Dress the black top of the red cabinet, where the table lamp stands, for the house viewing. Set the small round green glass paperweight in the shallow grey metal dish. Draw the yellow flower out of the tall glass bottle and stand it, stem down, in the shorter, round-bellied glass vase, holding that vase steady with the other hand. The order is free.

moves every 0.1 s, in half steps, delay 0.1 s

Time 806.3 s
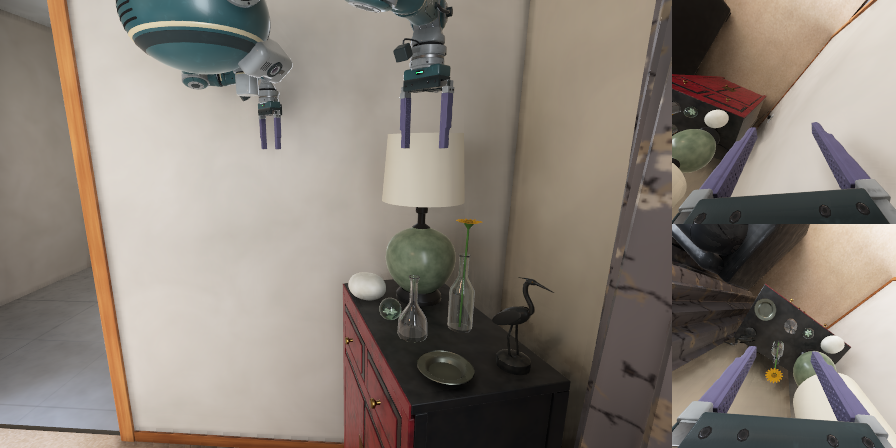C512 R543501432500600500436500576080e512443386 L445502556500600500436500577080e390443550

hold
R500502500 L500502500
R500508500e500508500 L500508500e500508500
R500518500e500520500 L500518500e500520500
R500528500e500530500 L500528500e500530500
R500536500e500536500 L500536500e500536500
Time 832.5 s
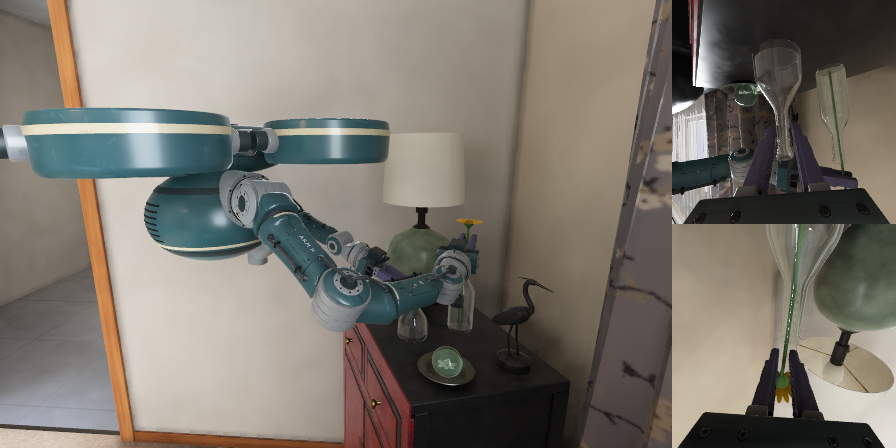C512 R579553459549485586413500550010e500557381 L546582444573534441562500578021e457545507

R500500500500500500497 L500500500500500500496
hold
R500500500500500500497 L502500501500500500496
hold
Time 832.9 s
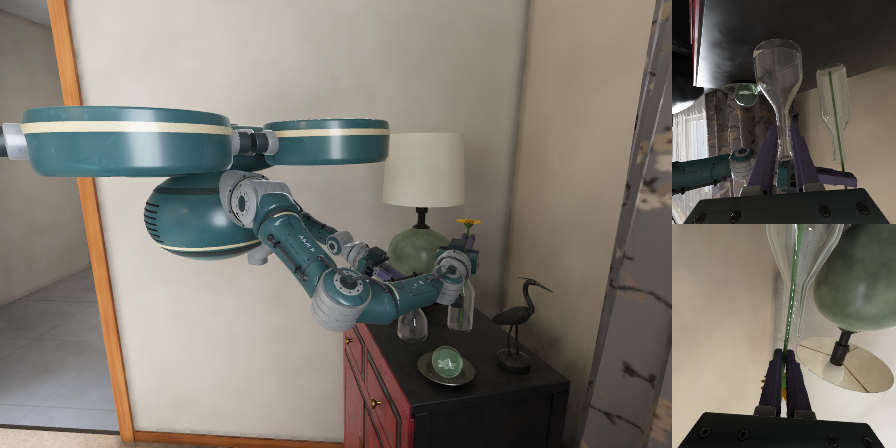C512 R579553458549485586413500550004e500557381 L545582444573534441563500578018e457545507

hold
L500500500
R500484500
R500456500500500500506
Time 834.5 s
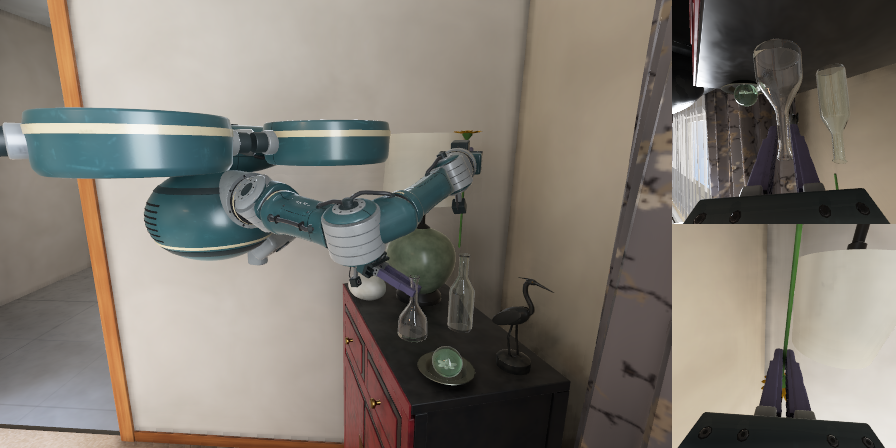C512 R572503458540485590408500540004e505529373 L545582444573534441563500578018e457545507

R424506485501458498500
R423508484500458500500
R423508484500458500500
R423508484500458500500
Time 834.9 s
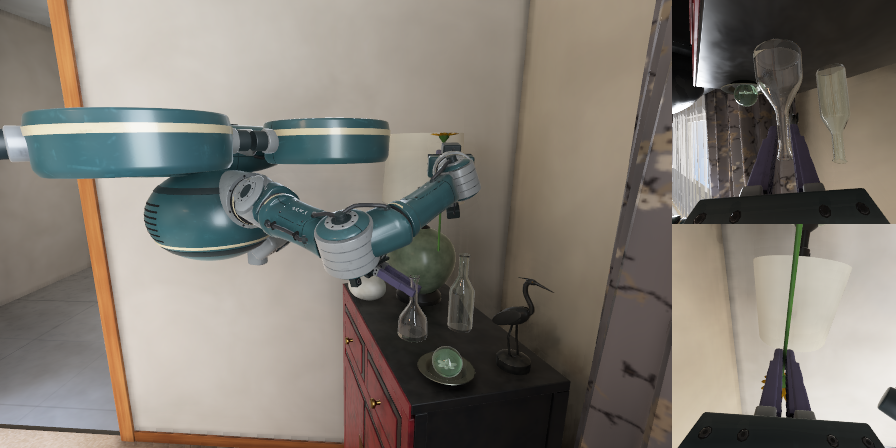C512 R557504454513485598401500514004e503532372 L545582444573534441563500578018e457545507

R430514484501460498500
R445526486503468499500
R463538491502476501500
R482544495500486500500
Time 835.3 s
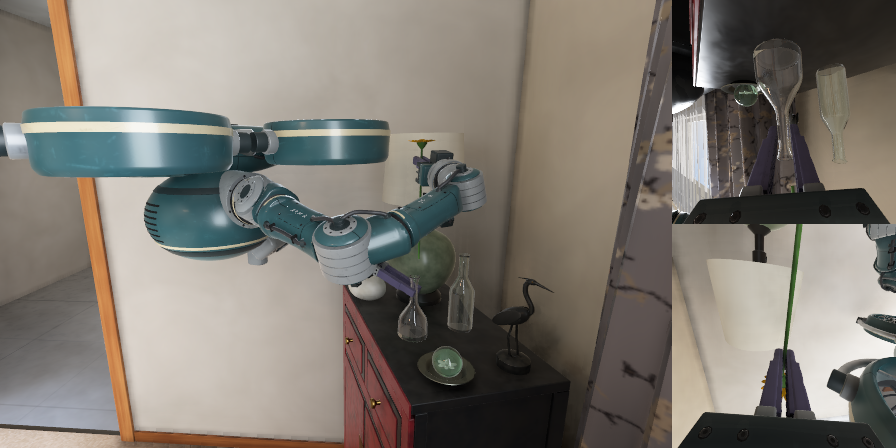C512 R544508451489484598401500489004e502534372 L545582444573534441563500578018e457545507

R494536498
R498520499500498500500
hold
hold
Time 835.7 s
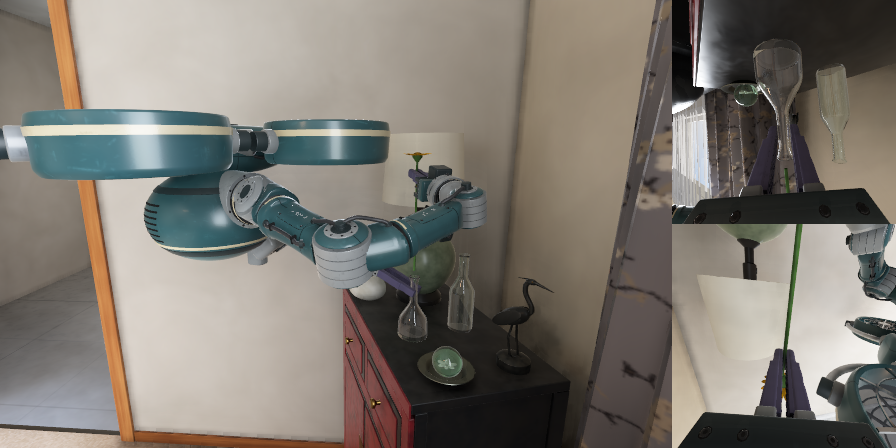C512 R543514451485484598401500485004e502536372 L545582444573534441563500578018e457545507

hold
R499512502
R499524502
R500534500e497502498
R500538500e495500497
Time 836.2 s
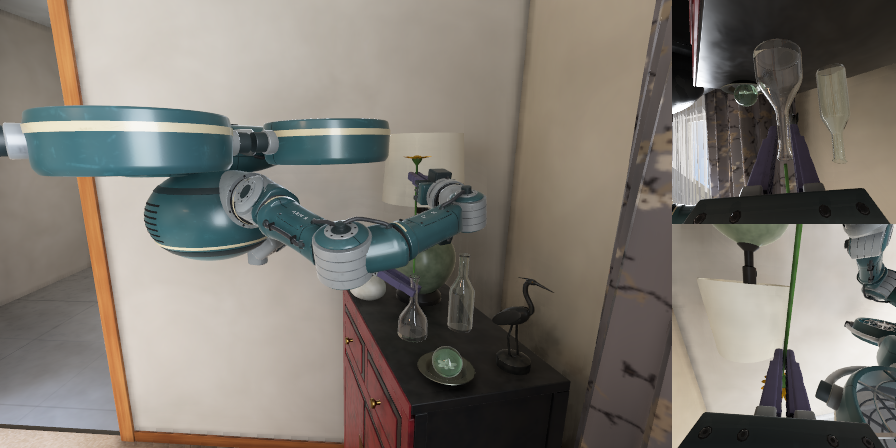C512 R543516451485484598401500485004e501536371 L545582444573534441563500578018e457545507

R500542500
R501546498
R501562498498500499500
R501578498
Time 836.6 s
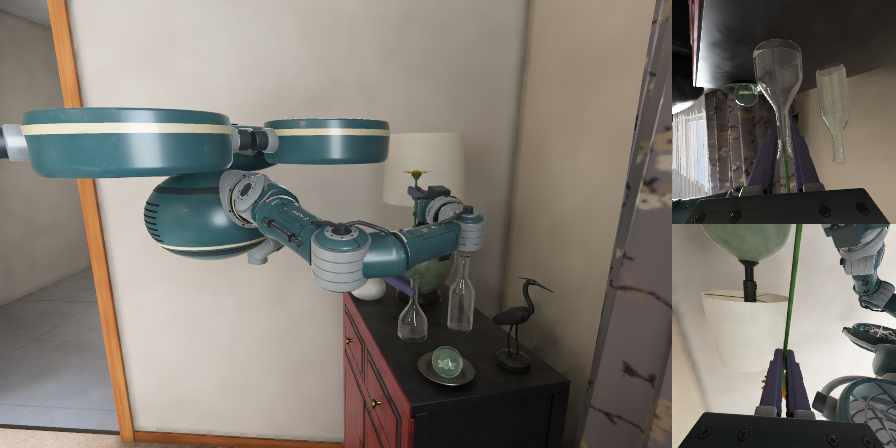C512 R543525451485484597401500484004e501537371 L545582444573534441563500578018e457545507

R499590497
R501590498
R501576498e514500511
R501558498e512502510
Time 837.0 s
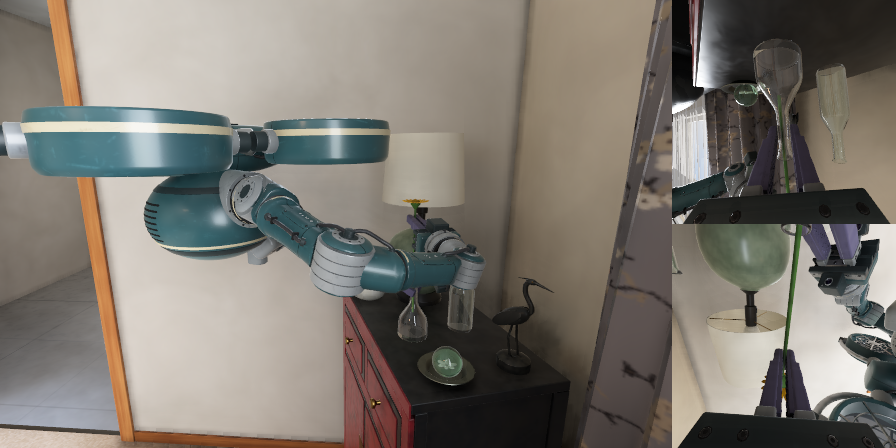C512 R543542451485484598401500484004e501540372 L545582444573534441563500578018e457545507

R501542498e509506508
R500530500
R500516500
hold
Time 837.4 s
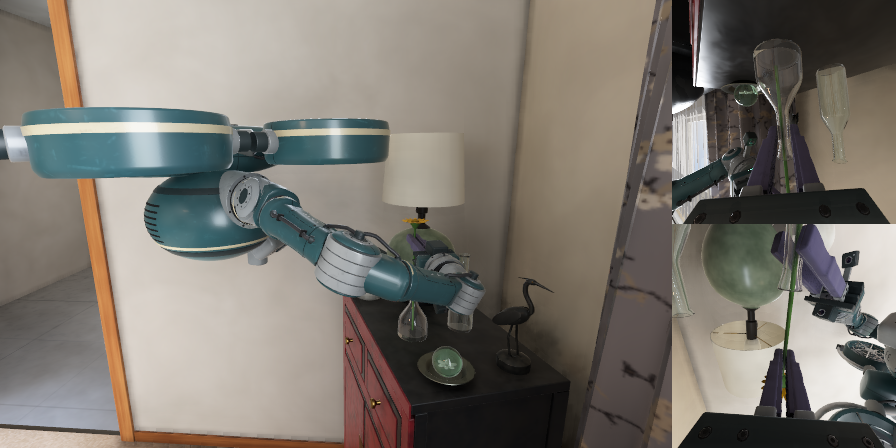C512 R543551450485484598401500484004e503541374 L545582444573534441563500578018e457545507

hold
hold
R500500500500500500536
hold
hold
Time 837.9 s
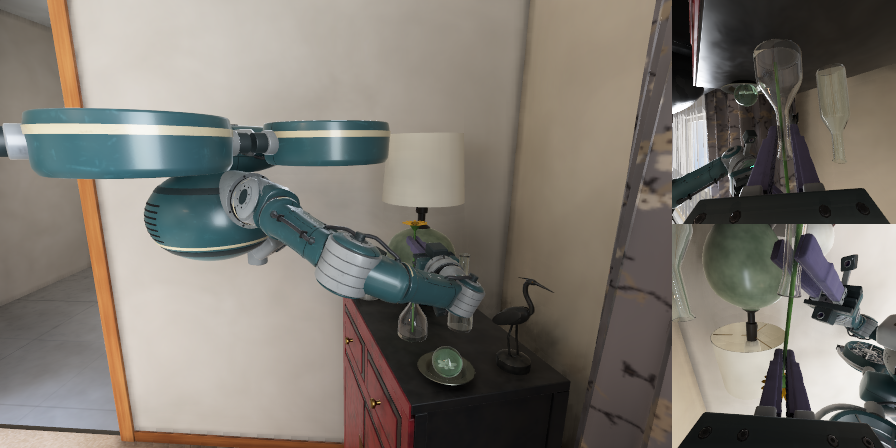C512 R543552450485485598401500484004e503541374 L545582444573534441563500578018e457545507

hold
hold
hold
hold
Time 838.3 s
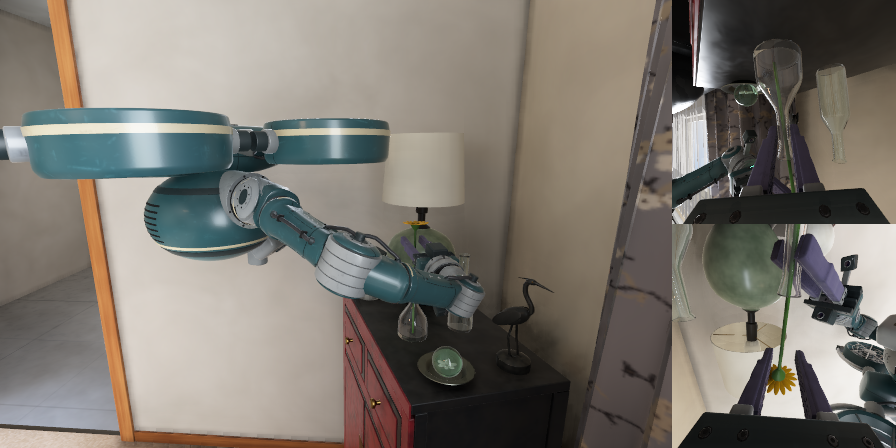C512 R543552450485485598401500484036e503541374 L545582444573534441563500578018e457545507

hold
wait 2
R506500473 L500500500500500500533
R511500443
R514500414
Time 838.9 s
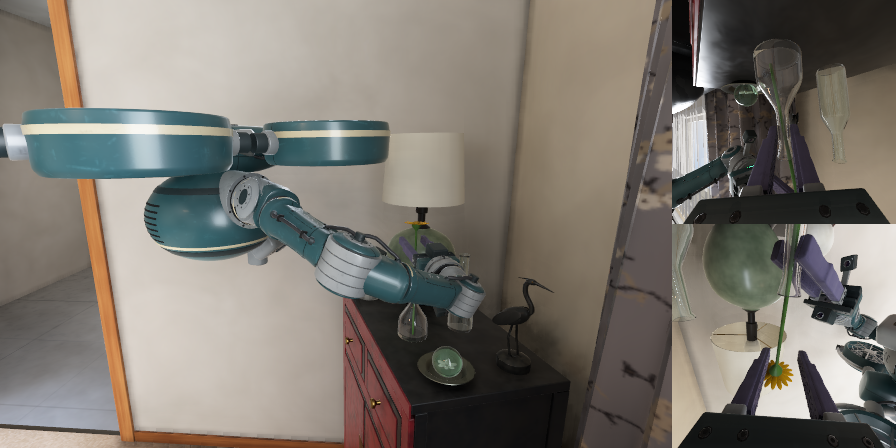C512 R543552449485485598401500485040e503541374 L545582444573534441563500578018e457545507

R514498404
R511498417
R508498439 L496500500
R503500469 L482494510500502500500
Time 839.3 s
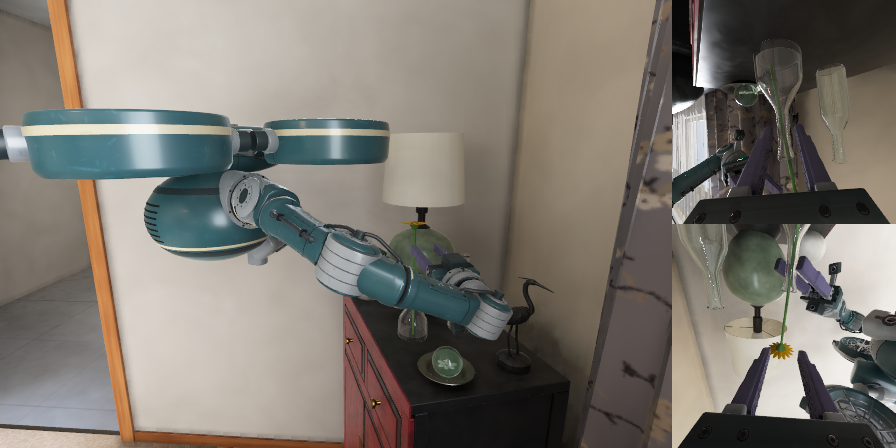C512 R546552431485485598401500485040e503540374 L545582444573534441563500578036e457545508

R500500488 L467486526
R500500500 L451478543
L437468554
L433466557
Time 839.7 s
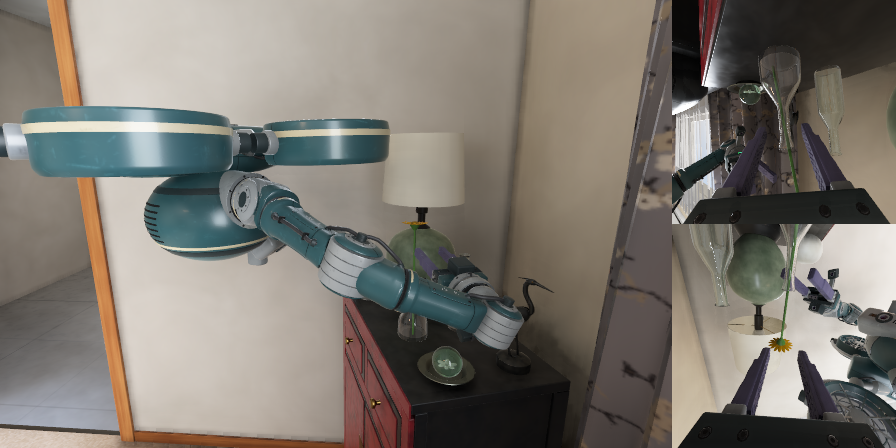C512 R547552427485485598401500485040e504542375 L539580448573534441563500578051e451552516

L440472549500500500500
L460482529
L481492511
L494498501
